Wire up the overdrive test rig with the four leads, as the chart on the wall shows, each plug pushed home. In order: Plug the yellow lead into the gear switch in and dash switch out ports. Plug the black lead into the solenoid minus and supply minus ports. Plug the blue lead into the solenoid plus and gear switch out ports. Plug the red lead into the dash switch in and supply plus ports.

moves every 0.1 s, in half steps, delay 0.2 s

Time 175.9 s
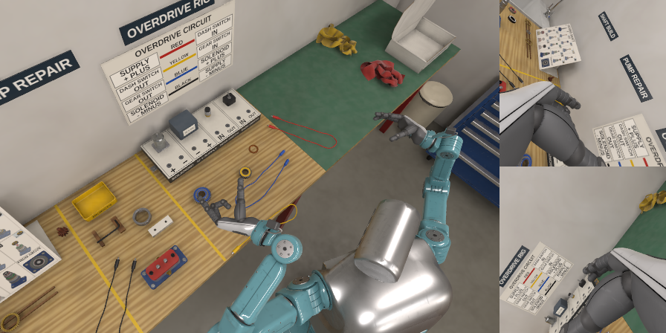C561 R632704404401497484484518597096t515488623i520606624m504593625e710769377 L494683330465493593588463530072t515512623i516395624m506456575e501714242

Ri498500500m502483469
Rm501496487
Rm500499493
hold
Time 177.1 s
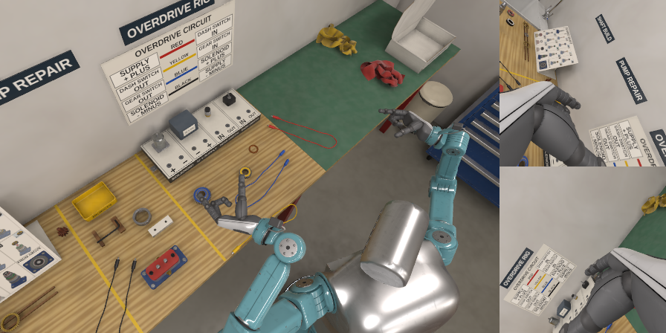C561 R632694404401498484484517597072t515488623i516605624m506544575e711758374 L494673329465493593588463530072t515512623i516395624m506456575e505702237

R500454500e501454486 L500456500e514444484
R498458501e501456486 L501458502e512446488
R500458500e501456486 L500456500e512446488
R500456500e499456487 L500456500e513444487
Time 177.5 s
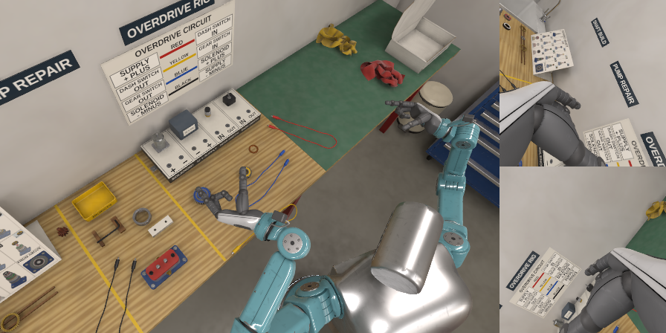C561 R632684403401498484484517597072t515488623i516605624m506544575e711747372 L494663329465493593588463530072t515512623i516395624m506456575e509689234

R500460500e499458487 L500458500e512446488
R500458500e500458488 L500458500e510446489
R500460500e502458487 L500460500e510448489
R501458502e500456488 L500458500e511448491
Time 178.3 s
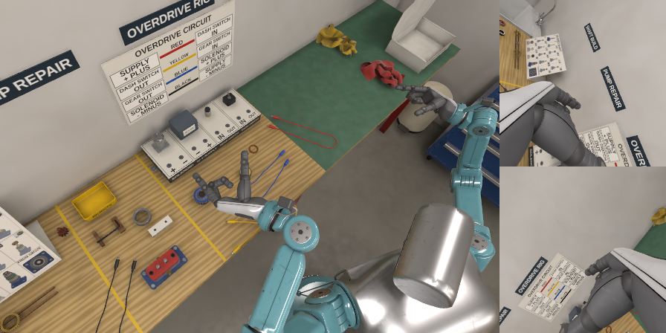C561 R632667403401498484484517597072t515488623i516605624m506544575e711731367 L494646329465493593588463530072t515512623i516395624m506456575e513669230

R501460502e500458488 L501460502e507448493
R499458503e498456489 L498458501e510446494
R498458501498500501500e498456489 L498458501e510446494
R498458501e496456490 L499458503e509446495
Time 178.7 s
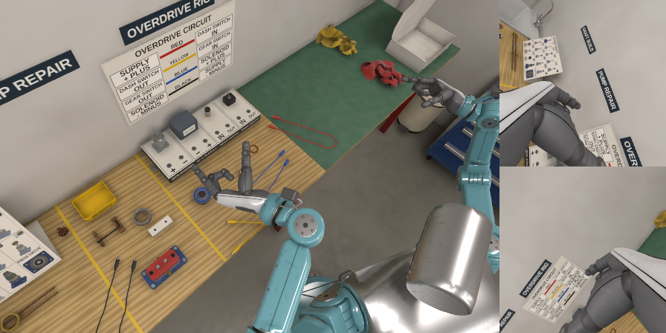C561 R632657404401498484484517597072t515488623i516605624m506544575e710719365 L494636329465493593588463530072t515512623i516395624m506456575e515655229

R499460503e496458490 L499458503e509446495
R499464503e498460489 L499464503e509448495
R499474503e500468488 L499472503e504454495
R499484503e500478493 L499482503e503468498
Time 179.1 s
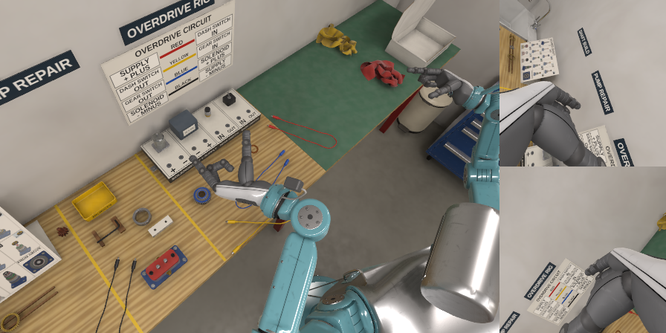C561 R632649404401497484484518597072t515488623i516605624m506544575e710710363 L494627330465493593588463530072t515512623i516395624m506456575e517643228

Re499490498 Le503486498
L499500503
hold
hold
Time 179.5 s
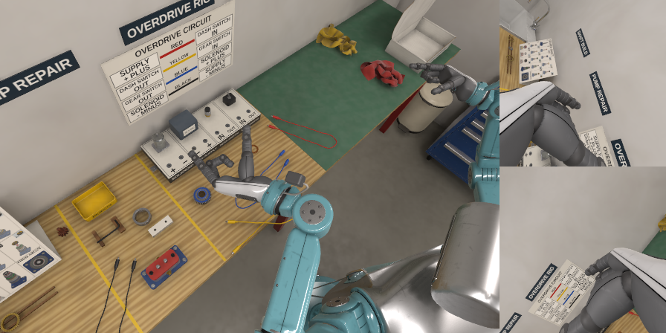C561 R632647405401497484484518597072t515488623i516605624m506544575e710708362 L494626330465493593588463530072t515512623i516395624m506456575e518639227

hold
hold
B501500502
B505498510
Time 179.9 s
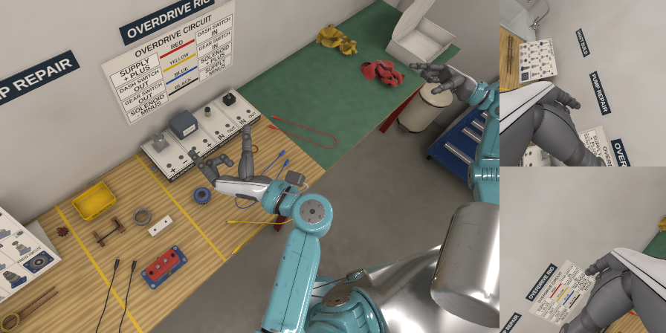C561 R632647404401497484484518597072t515488623i516605624m506544575e710708362 L494625330465493593588463530072t515512623i516395624m506456575e518639228

B510496523
L499500503 B516494536
B521492547
B525491556
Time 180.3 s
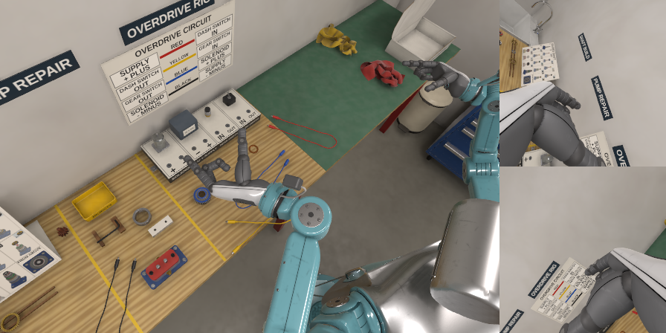C561 R625647407402497479479518596072t515488623i516605624m506544575e706708367 L491625326461493592586463534072t515512623i516395624m506456575e519639226

B529490564
B532489570
B533488573
B534488575
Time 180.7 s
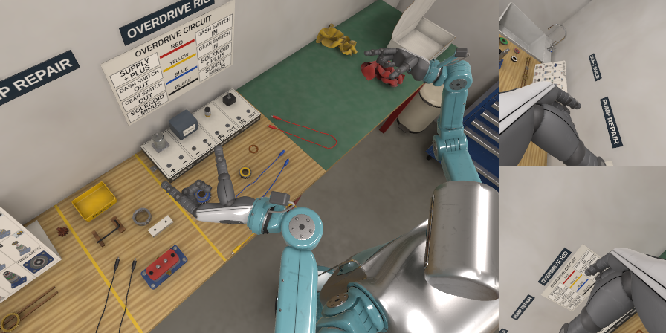C561 R598647417408497462462518591072t515488623i516605624m506544575e687708389 L481625313445493583579463549072t515512623i516395624m506456575e526639219

B534489574
B532490571
B529490566
B526491559
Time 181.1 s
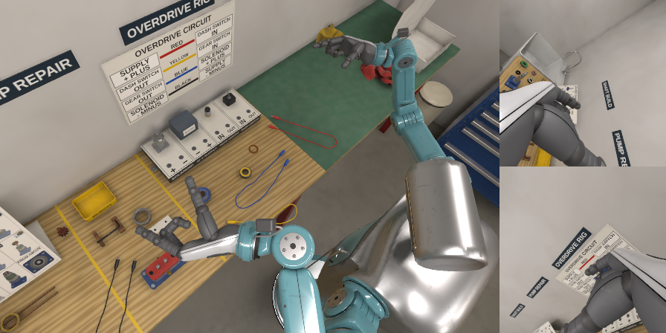C561 R563647422419497442442518580072t515488623i516605624m506544575e656708415 L472625294428493569566463566072t515512623i516395624m506456575e537639213

B522492550
B518493540
B512495528
B507498515
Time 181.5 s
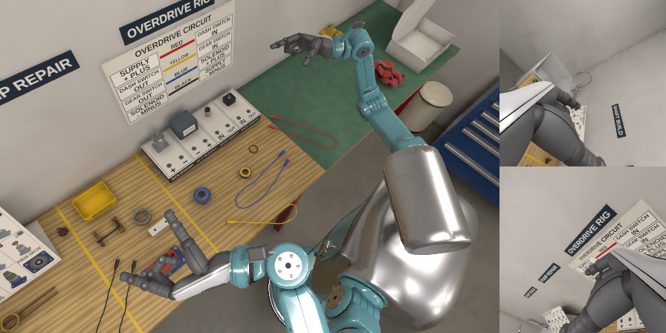C561 R536647419430497429430518569072t515488623i516605624m506544575e626708430 L468625278417493555554463576072t515512623i516394624m506456575e547639209

hold
hold
hold
hold
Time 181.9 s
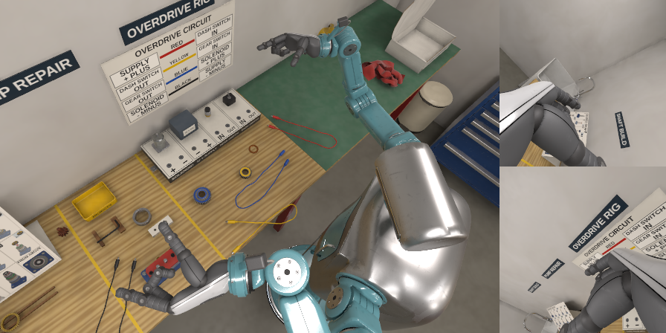C561 R529647418433497426427518566072t515488623i516605624m506544575e617708433 L467625274415493552550463578072t515512623i516394624m506456575e550639209

hold
hold
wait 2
R499508498504498500500t500505501i500496501 L504512502498502497500t500495501i500504501
R499516494510496501500t500510501i500490501 L507526503495506491500t500490501i500510501
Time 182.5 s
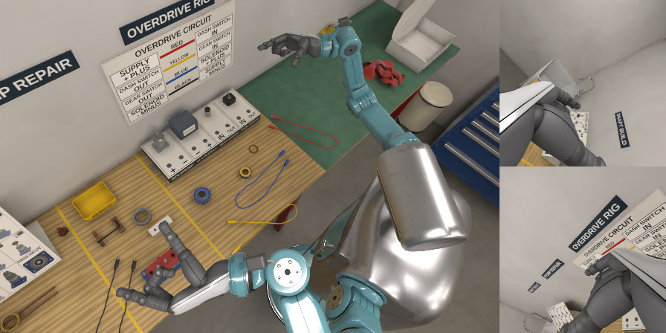C561 R530647418433497426427518566072t515488623i516605624m506544575e617708433 L467625274415493552550463578072t515512623i516394624m506456575e550639209

R495530489517492501500t500511501i500488501 L513548499493512485500t500489501i500512501
R495540484524490501500t500511499i499487495 L518568491490518480500t500489499i499513495
R494550483529488501500t500511494i500487488 L522586479488522477500t500489494i500513488
R497552483529488501500t500512487i501487483 L523594472487524475500t500488487i501513483
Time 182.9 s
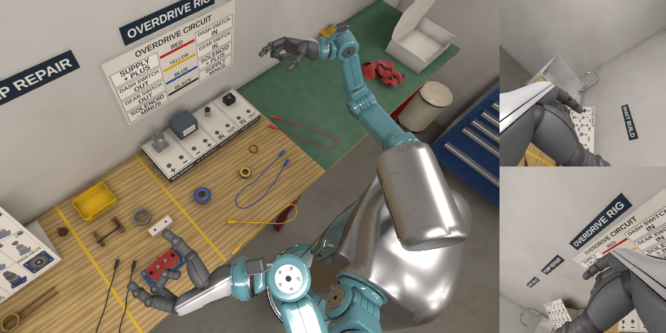C561 R529653416436506423424510564052t515500624i515591624m506544575e618710433 L470635274419503558553462576052t515500624i515409624m506456575e549645204

R497546488524490501500t500511484i501489488 L520586471488522477500t500489484i501511488
R499538491522492501500t501510488i501490494 L517572473490518480500t501490488i501510494
R499534491519492500500t501512494i501490499 L516566476491518482500t501488494i501510499e495582473
R499536491519492500500t501510498i501495500 L517568478492520484500t501490498i501505500e545544470
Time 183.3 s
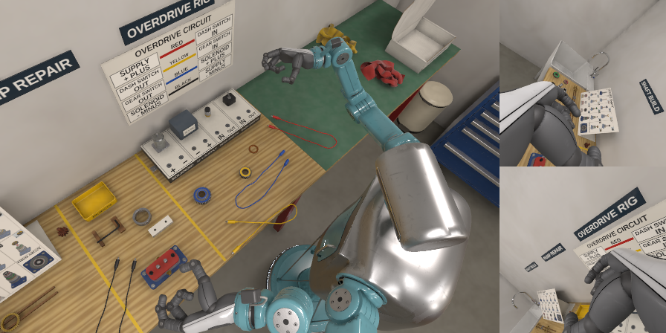C561 R529662413441518421420499559031t516514610i516576608m506544575e619714432 L475652270430519569558459571031t516486610i516424608m506456575e546661195

R499538491519490500500t500504499i500495500 L518572472492522484500t500496499i500505500e584516469
R499540491520490502500 L520580464491522482500
R498544489522490501500t500499500i500498500 L522592463492526479500t500501500i500502500e595514479
R497548488524488501500t500502500 L523600465492530479500t500498500e588514486
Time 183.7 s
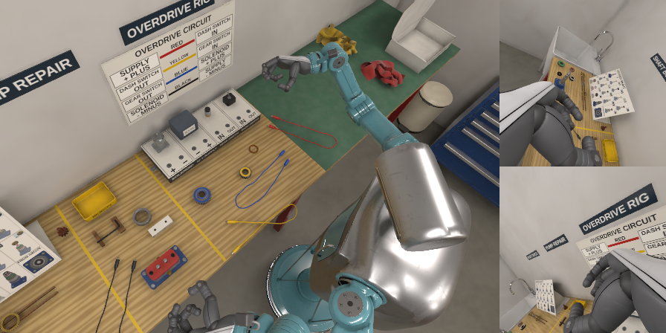C561 R529670411446529421416490553017t517524607i517568608m506544574e620716431 L479667265444531577564456564017t517476607i517432608m506456574e553673189

R499550487526488500500t501503500 L524602467492534479500t501497500e569522490
R499550487526488500500t500500499i500499500 L523602472491536482500t500500499i500501500e545530493
R497550488524488501500t500502499i500496499m500500499 L520602476492536484500t500498499i500504499m500500499
R496548486524488501500t500501500i500499500m500499500 L522600482493536485500t500499500i500501500m500500499
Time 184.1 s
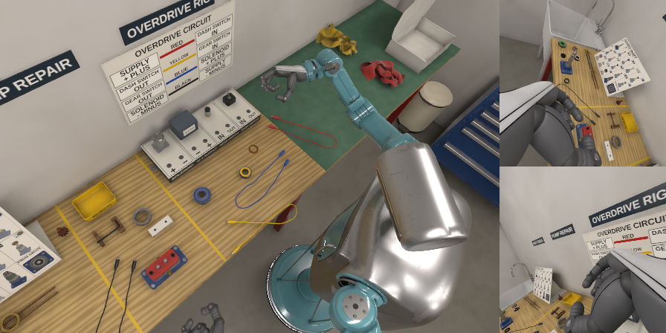C561 R529682409453544423412480542015t517525606i517567608m506544574e622720430 L485690258471542586571449549015t517475606i517433608m506456574e573678186

R496548486523488500500t500502500i500498499m500500499 L523598488493538488500t500498500i500502499
R498546485523488500500i500502500m500500501 L523596495494540490500i500498500m500500501
R497548483524488501500 L520594502495540491500
R494546483524486501500 L520592509494540494500
